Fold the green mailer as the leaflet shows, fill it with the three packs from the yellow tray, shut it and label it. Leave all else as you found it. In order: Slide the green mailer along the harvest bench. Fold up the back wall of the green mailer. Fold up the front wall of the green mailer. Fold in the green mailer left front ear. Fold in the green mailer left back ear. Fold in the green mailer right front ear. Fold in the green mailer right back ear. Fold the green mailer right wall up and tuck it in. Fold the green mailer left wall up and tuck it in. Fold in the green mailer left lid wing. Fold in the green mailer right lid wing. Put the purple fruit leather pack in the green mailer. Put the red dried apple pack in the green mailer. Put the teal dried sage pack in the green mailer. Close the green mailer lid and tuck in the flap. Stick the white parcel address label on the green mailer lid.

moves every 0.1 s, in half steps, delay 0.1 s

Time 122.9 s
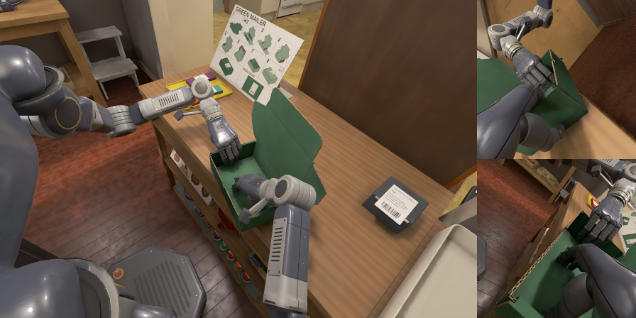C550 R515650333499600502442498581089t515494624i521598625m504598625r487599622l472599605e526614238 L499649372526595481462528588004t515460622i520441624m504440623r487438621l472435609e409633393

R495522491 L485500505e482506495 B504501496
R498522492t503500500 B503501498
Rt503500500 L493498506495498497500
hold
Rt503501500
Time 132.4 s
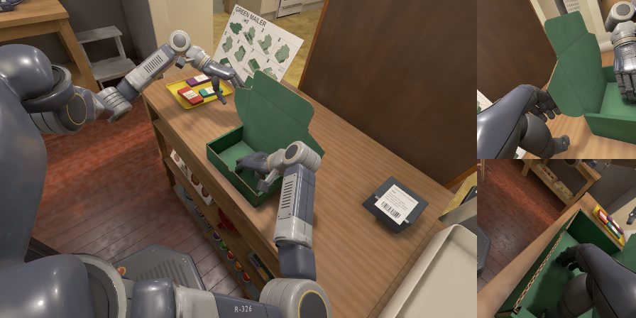C550 R519650352499600502425498566088t515495624i521598625m504598625r487599622l472599605e530609262 L500620414534590472408539512036t515478624i521428625m504427626r488427621l473425609e402624402

L470502463496502499500
L472504462496504501500
Rt499506501 L479502458498502501500
L488500451502500499500
L495496447506498498500i501500500
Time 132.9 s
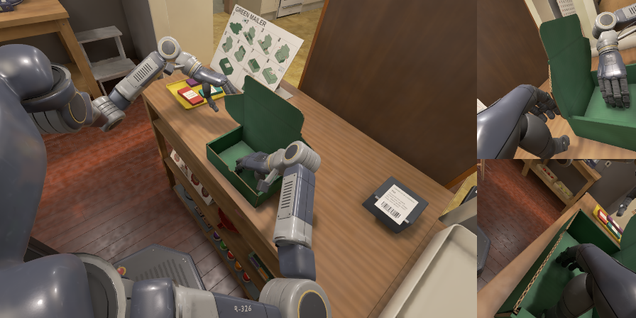C550 R519650352499600502425498566088t515495624i521598625m504598625r487599622l472599605e530609261 L494620404535589471409539511036t515478624i520428625m504427626r488427621l473425609e397630396

Rt499507501m498502501 L501494448510498499500
L508494450512496499500
L517496453512496499500
L525498457512496499500i502499500e507500502
Rt499507501 L533498463514496498500
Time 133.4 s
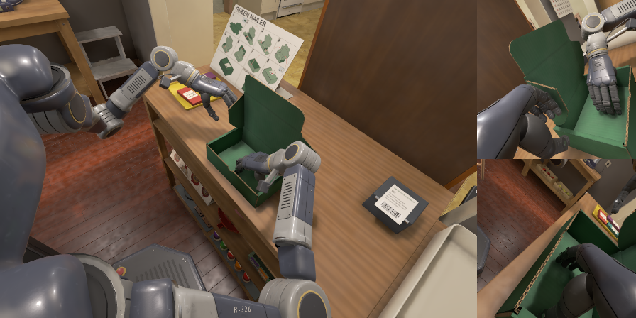C550 R519650352499600502425498566088t515495624i521598625m504598625r487599622l472599605e530609261 L497619391537591482409539512035t515478624i521429625m504427626r488427621l473425609e397632393

L537498470516494499500
L543500477514494498500i500499500m500499500
L547500484512496499500i499500500
L537500491508498500500
Rm499502500 L518500497504498499500
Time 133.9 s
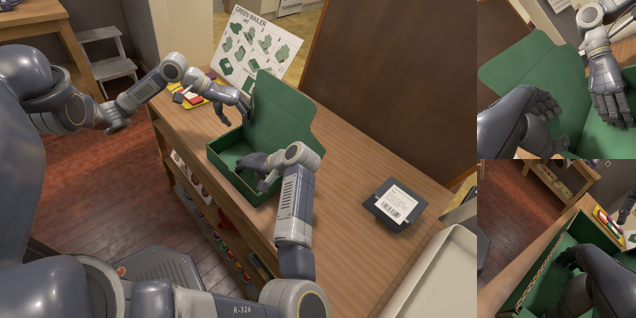C550 R519650352499600502425498566088t515495624i521598625m504598625r487599622l472599605e530609261 L507619387538592494409539512036t515478624i522428625m504428625r488428621l473425609e404630396

L492500494
L464498486
L451500475m501498500
L450502467e467516474
Rm500502501 L455504461
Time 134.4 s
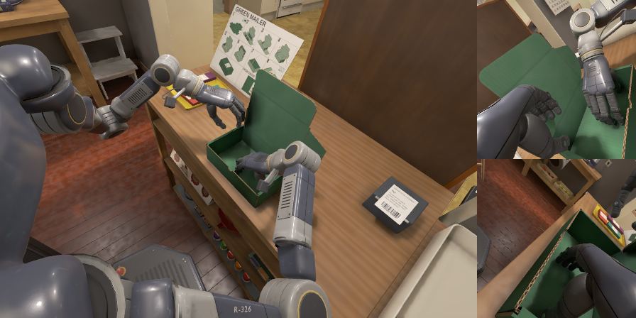C550 R519650352499600502425498566088t515495624i521598625m504599625r487599622l472599605e530609262 L499619382539592495409540512036t515478624i521428625m505427625r488427621l473425609e398634391

L456504459m499500500
L469504467m499501500
L485502484
Lm500501500
hold
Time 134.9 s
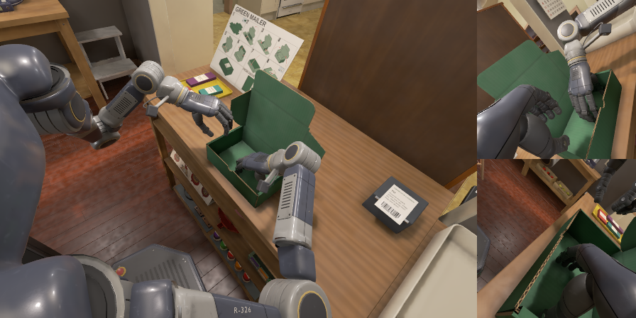C550 R519650352499600502425498567088t515495624i521598625m504599625r487599622l472599605e530609262 L492620375539592495409540512036t515478624i521428625m504427625r488427621l473425609e394638385

Rm499501501
hold
hold
Rt499506501 L501502502
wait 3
R509492503498508501500t500510500i500491500m500492500r500493500l500483504 Lt500509500i500492500m500492500r500492500l500493500
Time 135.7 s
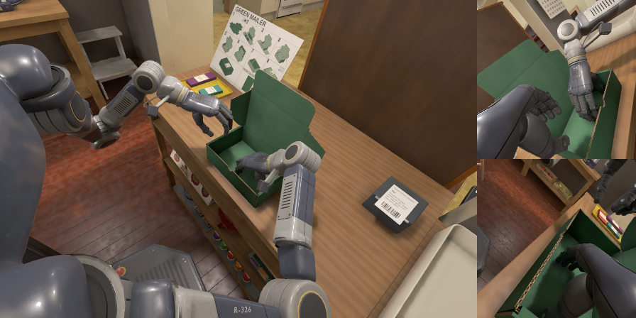C550 R519650352499600502425498566088t515495624i521598625m504599625r487599622l472599605e530609261 L492620375539592495409539512036t515478624i521428625m504428625r488427621l473425609e394638385

R519462507498520499500t500513500i500487500m500489500r500489500 Lt500512500i500488500m500488500r500488500l500491500
R521432508501526502500t500510499i500487500m500489499r500489500l500487503
R520416503502526506500t500510500i500487500m500488500r500489500l500492501e516462491 Ll500496500
R524406489502528514500t500511500i500493500m500488500r500489500e515462481 Ll500497500
R533406471506532521500t500504500i500495500m500490500r500490500e510478464 L503502495501502504500
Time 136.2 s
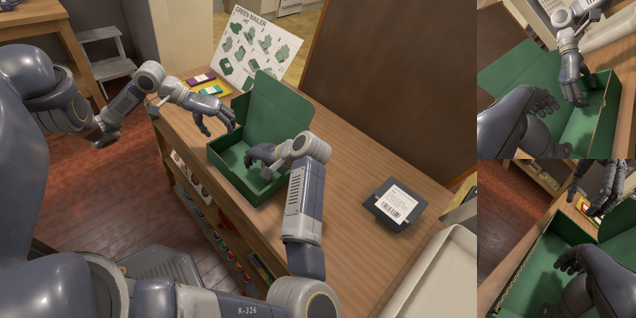C550 R525635354497600502440497580055t515512624i521580625m504583625r487584622l472580609e534601259 L492620376539592495409539512059t515490624i521416625m504416625r488416621l473415609e394638386

R554428449511534524500t500503500i500496500r500495500e503500439 L527512486506512519500
R573454430514534525500t500499500i501500500m500499500r500497500e494516423 L553522474508520535500
R581468422516534525500t500509499i500496499m500498499 L566526468510524541500
R575476423515532523500t500502500i500499500m500499500 L564534469512524540500
R544484451508520514500t500507499i500496500m500497500 L547558476509518531500
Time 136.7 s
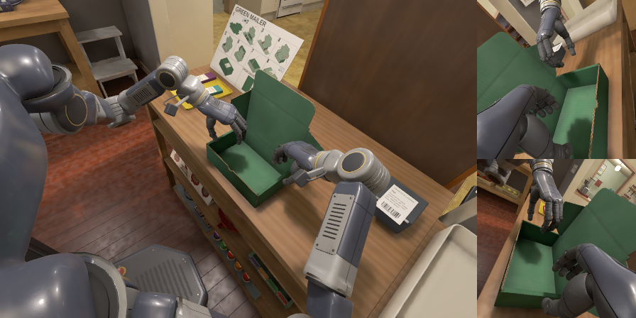C550 R544619336475595520475474593040t515520624i521575625m504575625r487576622l472578609e531606240 L504627370509600498405509530060t515490624i521416625m504416625r488415621l473413609e415621404

R512494484t500498500i500501500m500500501 L528582483506512519500e531502493
Ri500501500m500501500 L508596493502506508500e494530479
L498592501
L496568501
L499540498
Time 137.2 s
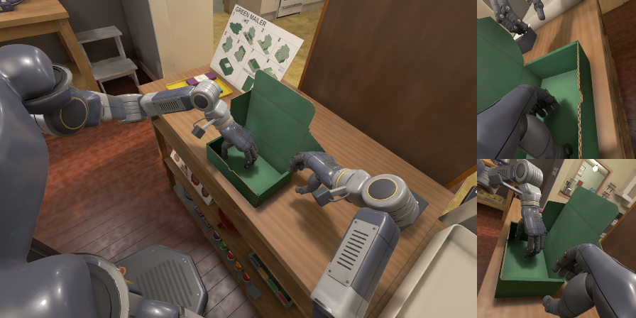C550 R545618334474594521478473594042t515519624i521575625m504575625r487576622l472578609e531606238 L508648368499600500407499536060t515490624i521416625m504416625r488415621l473413609e416627399

L499518498
L498512499501500502500
hold
hold
Lt501499500m501498500
